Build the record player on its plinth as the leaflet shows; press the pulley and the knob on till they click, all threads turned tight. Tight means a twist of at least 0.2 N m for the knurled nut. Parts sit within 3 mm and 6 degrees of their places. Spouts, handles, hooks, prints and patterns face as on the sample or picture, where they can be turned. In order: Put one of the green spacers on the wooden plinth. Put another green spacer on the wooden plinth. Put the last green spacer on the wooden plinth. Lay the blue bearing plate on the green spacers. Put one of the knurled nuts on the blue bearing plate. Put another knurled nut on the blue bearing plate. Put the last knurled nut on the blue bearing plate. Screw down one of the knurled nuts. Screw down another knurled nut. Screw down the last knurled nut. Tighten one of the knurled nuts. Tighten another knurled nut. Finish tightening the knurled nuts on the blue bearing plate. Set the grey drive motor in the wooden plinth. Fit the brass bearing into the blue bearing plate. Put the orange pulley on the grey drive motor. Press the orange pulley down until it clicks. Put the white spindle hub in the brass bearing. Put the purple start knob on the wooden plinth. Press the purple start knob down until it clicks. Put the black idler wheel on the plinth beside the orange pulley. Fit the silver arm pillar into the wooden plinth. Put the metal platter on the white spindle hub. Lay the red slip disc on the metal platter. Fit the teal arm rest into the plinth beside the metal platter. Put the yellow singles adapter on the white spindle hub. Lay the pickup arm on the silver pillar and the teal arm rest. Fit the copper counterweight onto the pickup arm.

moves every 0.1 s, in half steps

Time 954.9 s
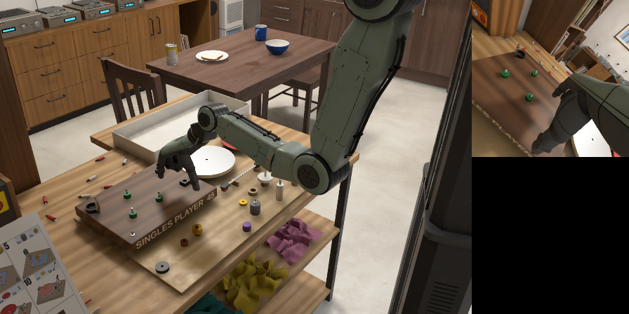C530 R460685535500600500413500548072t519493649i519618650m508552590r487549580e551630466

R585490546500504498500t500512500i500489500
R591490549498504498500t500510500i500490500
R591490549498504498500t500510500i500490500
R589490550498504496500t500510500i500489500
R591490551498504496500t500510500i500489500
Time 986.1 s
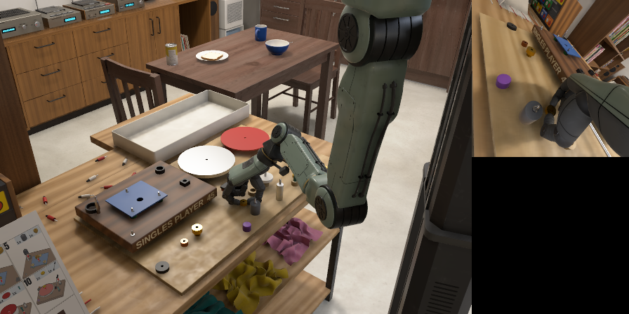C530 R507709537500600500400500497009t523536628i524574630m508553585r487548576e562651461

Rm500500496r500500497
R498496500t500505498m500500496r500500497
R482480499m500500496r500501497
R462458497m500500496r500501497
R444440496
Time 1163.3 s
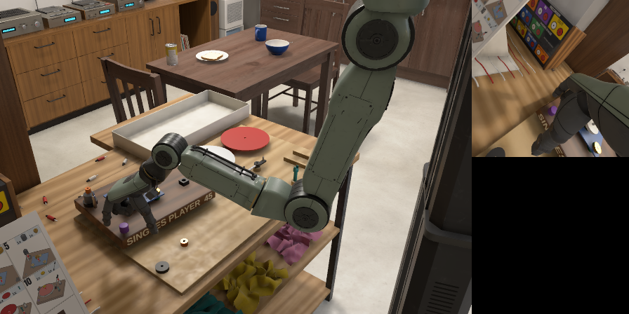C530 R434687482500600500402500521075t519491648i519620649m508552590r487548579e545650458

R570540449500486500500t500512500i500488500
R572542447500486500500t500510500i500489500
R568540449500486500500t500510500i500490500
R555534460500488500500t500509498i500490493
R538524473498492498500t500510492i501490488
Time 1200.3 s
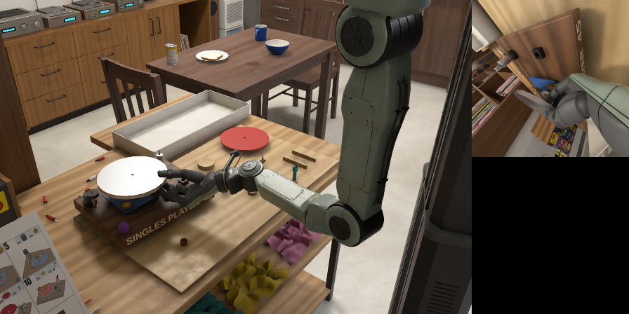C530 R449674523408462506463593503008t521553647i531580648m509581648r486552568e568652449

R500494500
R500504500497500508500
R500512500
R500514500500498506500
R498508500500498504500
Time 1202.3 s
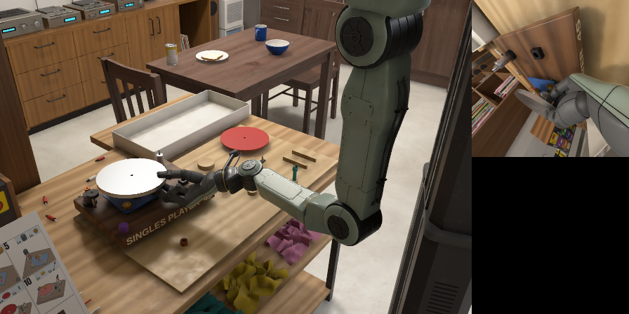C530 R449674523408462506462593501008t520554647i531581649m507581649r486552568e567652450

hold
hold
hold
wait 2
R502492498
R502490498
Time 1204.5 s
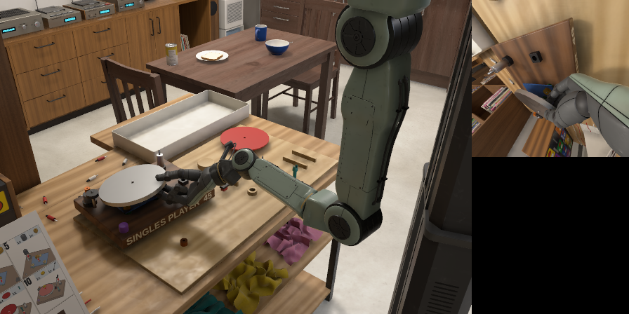C530 R448677522402482507482598502008t520554647i531581649m507581649r486552568e567652450

R502498502498500500500t502530484i499487497m500487496
R504500504496498496500t500511496i500496499m500495499
R502500502498498496500t500499500i500501500m500501500
R498502500499500490500
R496502500498500476500t500499500m500501500
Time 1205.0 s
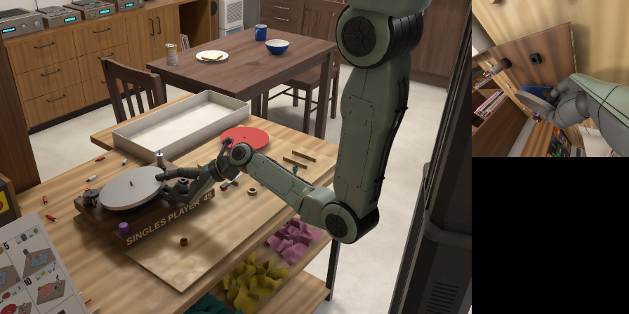C530 R448677523401491507491600500012t520552647i531583649m507584650r486552568e566652451

R498502500496500466500i500499500
R500506500497500464500t500497500i500502500m500502500
R500508500498500466500t500490500i500508500m500507500r500499503
R502510500498500470500t500482501i500514500m501512500r500499506
R504510498498500472500t500478501i500516500m501512500r500499506
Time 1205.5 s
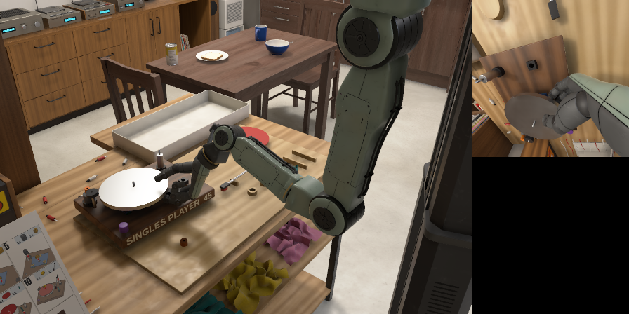C530 R448681523403523507523597498036t520538648i531594649m508594650r487551572e559652457

R504508498498500476500t500483501i500509501m501507500r500499506
R504506500497500482500i500501500m500501500r500498505
R506504500499500486500i500496500m500497500r500498505
R510500499501500488500i500495500m500496500
R516498497499500490500i500496500m500496500
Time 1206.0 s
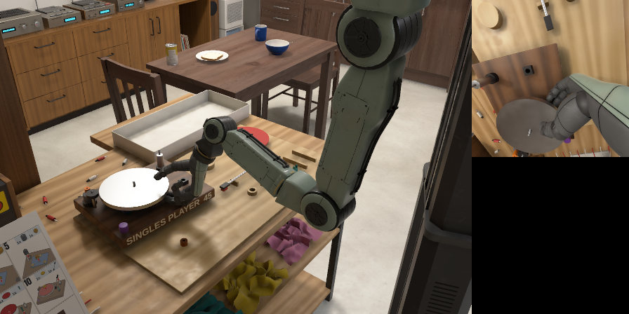C530 R451682523408538507537593497051t520525649i531596650m508594650r487548579e555651461

R522496498499500490500i500497500m500497500
R528494498499500488500i500497500m500497500
R530494498499500486500i500497500m500497500
R518498499499500490500i500497500
Ri500497500m500498500
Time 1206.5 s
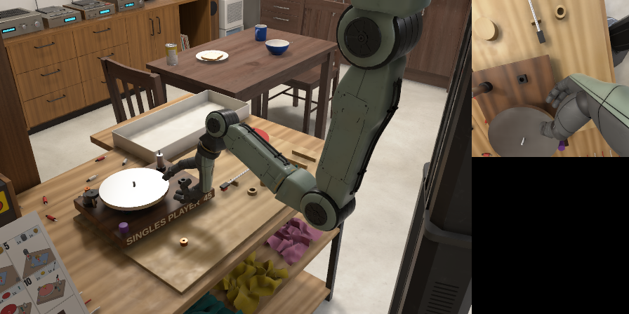C530 R457681522412547506546588496046t520525649i531591650m508590650r487548579e555651461

R500500500m500498500
Ri500497500
hold
hold
R498502500
hold
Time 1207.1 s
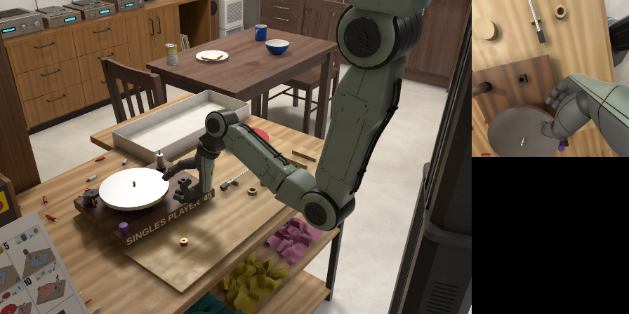C530 R457682522412547506546588496044t520525649i531588650m508588650r487548579e555651461

hold
R500500502
hold
R500500500
R509500511
R526500532500506498500
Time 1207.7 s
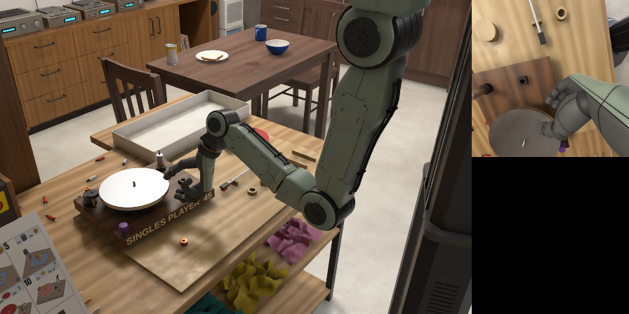C530 R458682525412547507547588496044t520525649i531588650m508588650r487548579e555651461

R544500555500510496500
R557498574500514496500
R564498583498516496500
R564500583498516496500
R564500583500516494500
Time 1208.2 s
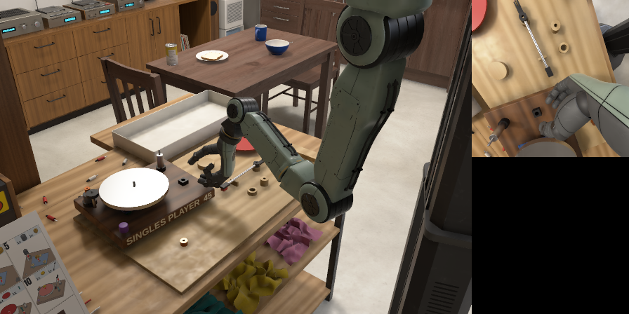C530 R475682546415550518549587489044t520525649i531588650m508588650r487548579e555650467

R564500583500516494500
R564500583498518494500
R564498583498518496500
R566500583500516496500
R566500583500516494500
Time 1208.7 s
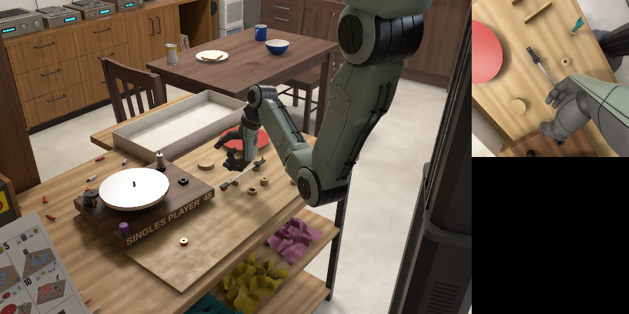C530 R493682570421553530550585480044t520525649i531588650m508588650r487548579e554648477

R564498585498518494500
R562498585498518494500
R564498583498516494500
R564500583498516496500
R564500583498516496500
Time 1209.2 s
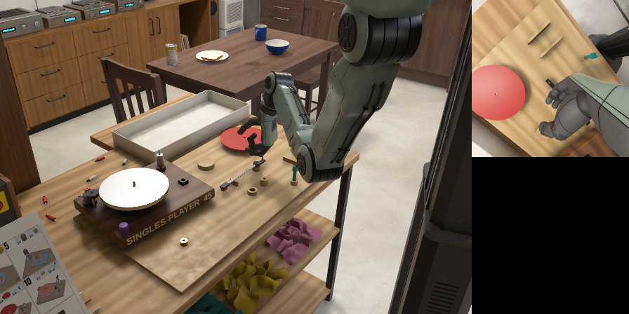C530 R512682595429557540549582471044t520525649i531588650m508588650r487548579e554642493

R564500583498516494500
R564508583498518494500
R560520580498516496500
R551528566498514496500
R537532547500510496500
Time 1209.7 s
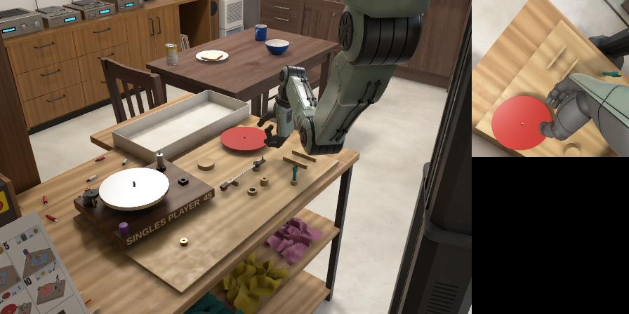C530 R528687616437561548548579462044t520525649i531588650m508588650r487548579e557633510

R522526528500506498500
R507512509500504498500
hold
hold
hold
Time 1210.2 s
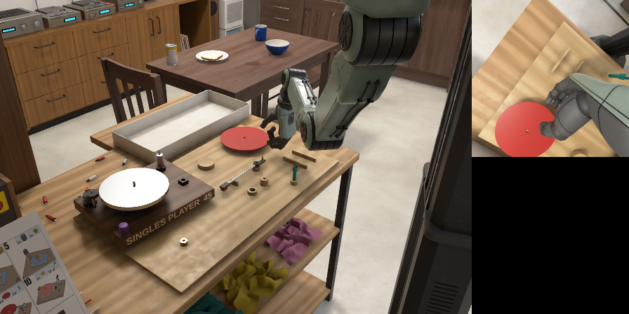C530 R530689618438561549548579461044t520525649i531588650m508588650r487548579e558631513

hold
R494522504502500504500
R487540509506500506500
R483538511506500504500
R481526513504500504500
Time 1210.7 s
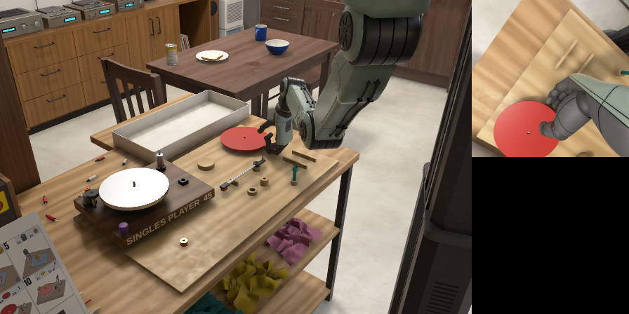C530 R527696620436558551545582464044t520525649i531588650m508588650r487548579e557631514

R479512517
R479502517
R481498515
R483500513
R485500511
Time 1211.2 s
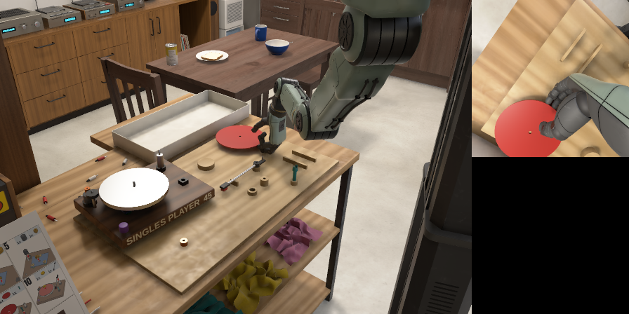C530 R521697625436557551544582464044t520525649i531588650m508588650r487548579e555627519

R485498511
R487500509
R491498507
R498500502
R502500498
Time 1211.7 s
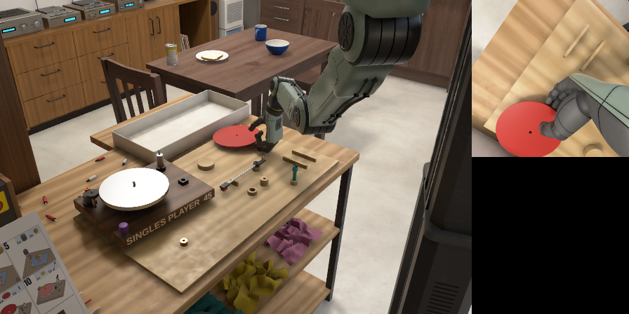C530 R519697627436557551544582464044t520525649i531588650m508588650r487548579e553624521

R502502498
R498502502
R489500509
R481500515
R479500517
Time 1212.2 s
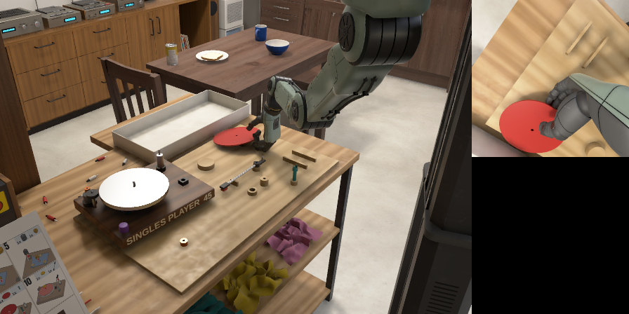C530 R517697629436557551544582464043t520525649i531588650m508588650r487548579e552621524

R483500511
R490498505
hold
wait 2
Rt500503500i500498500m500497500
R502498502t500504500i500496500m500496500
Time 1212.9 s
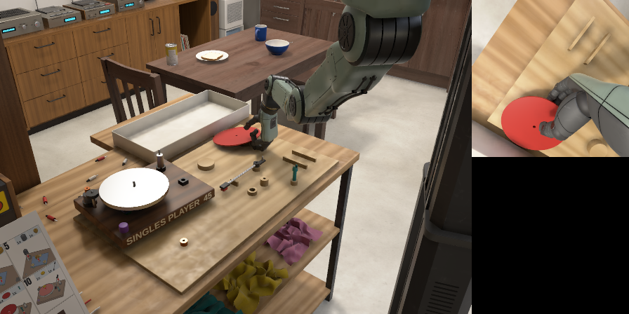C530 R515697630436557551544582464042t520525649i531587650m508587650r487548579e551619526

Rt500504500m500496500
R500496500t500504500i500496500m500496500
Rt499504500i500496500m500496500
Rt499504500i500496500m500496500
R500498500t500504500i500496500m500501500
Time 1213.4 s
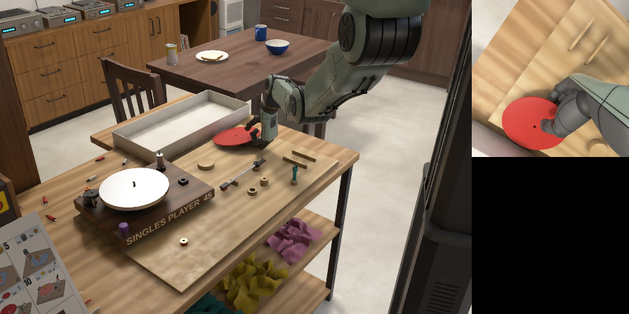C530 R515697630436557551544582464030t519532649i531581650m508581650r487548579e551619526

R500496500t500504500i500496500
Rt500504500i500501500
R500498498t500504500
Rt500504500
R500498500t500504500
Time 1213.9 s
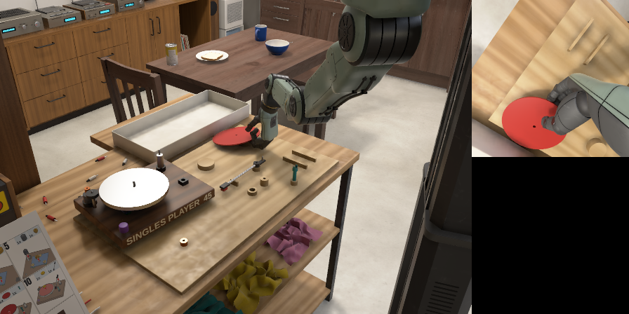C530 R515696630436557551544582464025t520538649i531582650m508583650r487548579e551619526

R500496500t500504500
Rt500504500
R500498500t500504500
R500498500t500504500
R500496500t500504500
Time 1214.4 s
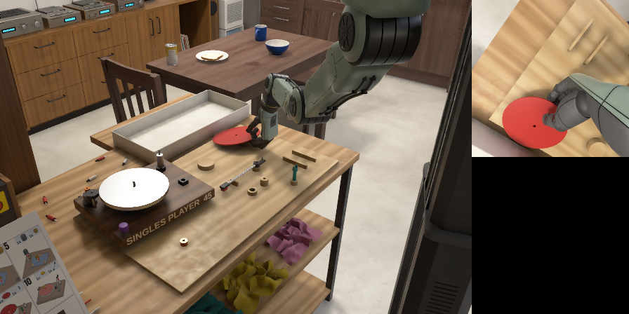C530 R515696630436557551544582464019t520544649i531582650m508583650r487548579e551619526

Rt500504500
Rt500504500
Rt500504500
Rt500501499i500498500m500499500
Rt500508497i499494499m500495499r500500498
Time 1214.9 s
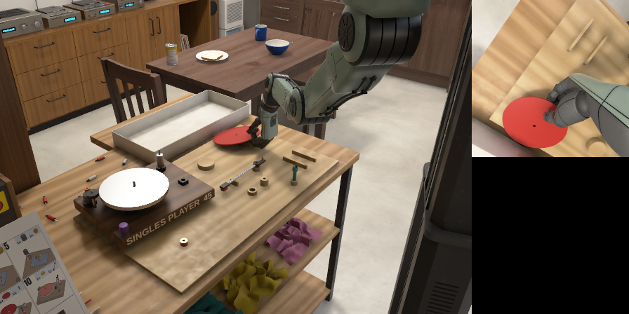C530 R515695630436557551544582464013t520550649i531582650m508583650r487548579e551619526

Rt501516493i499490498m500491497r500500496
Rt502520491i499489497m500490496
Rt502514493i499492497r500500496
Rt502513494i499491497m500493498r500500497
R502496498507500511500r500500497
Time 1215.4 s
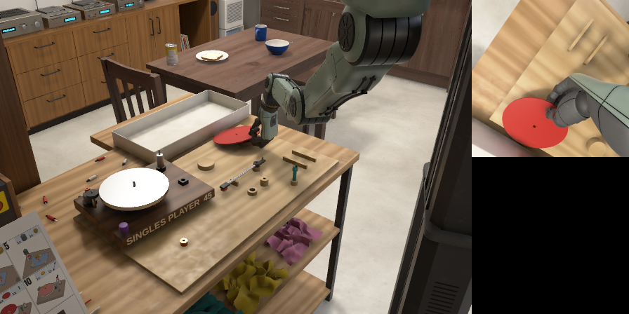C530 R515695630436557551544582464000t520558645i530576649m508577648r487548574e551619526

R504494496517500521500r500501497
R507490492522500526500m499493498r500501497
R506480494526500530500r500501497
R506464494526500530500
R506450496522500528500t502515494r500501498
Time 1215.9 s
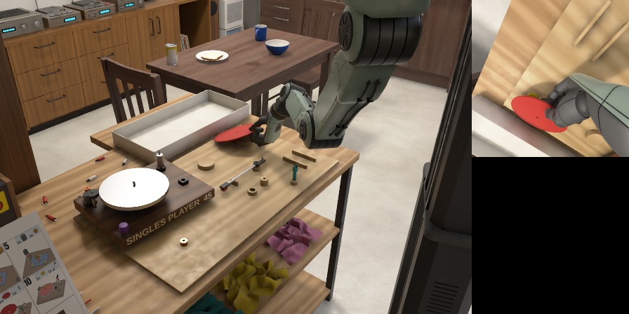C530 R516689629425529560522596482000t520557646i531575649m508576648r487550569e558632513

R502444496516500523500
R502450498513500515500
R500470498507498509500t502517492i499491498r500502499
hold
hold
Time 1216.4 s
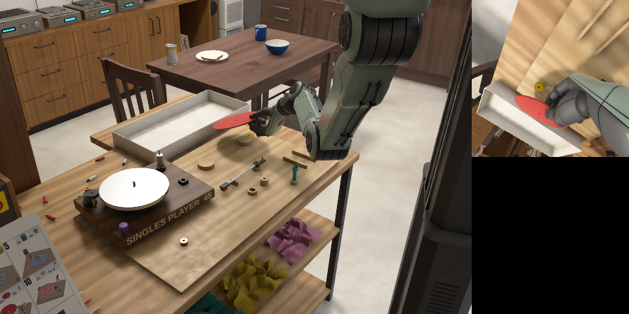C530 R516679629422514561511599491000t520557646i531575649m508576648r487552567e561635507

hold
R500472498
R494444494
R482430475502496500500
R467430452502492500500
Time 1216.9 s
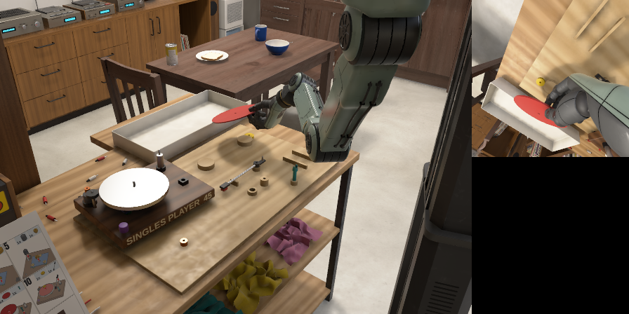C530 R514669626422514561511599491000t520556646i531575649m508576648r487552567e560637505

R457440435500488502500
R449454426500486502500
R444472420502484502500
R444486416502484502500
R442494414500484504500
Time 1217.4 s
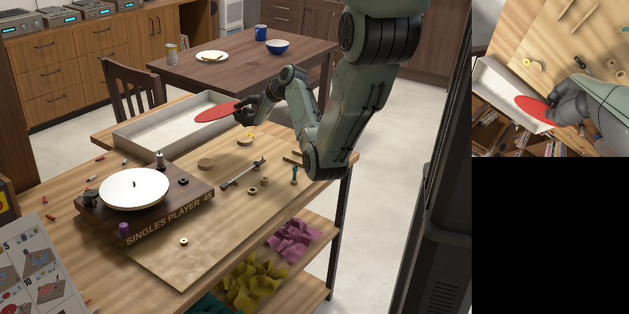C530 R501658605415514551512599493000t520556646i531575649m508576648r487552567e558643493

R442498414500484504500
R442500416502484502500
R444502416502484502500t502518491
R444502414500484502500
R444500414500484502500
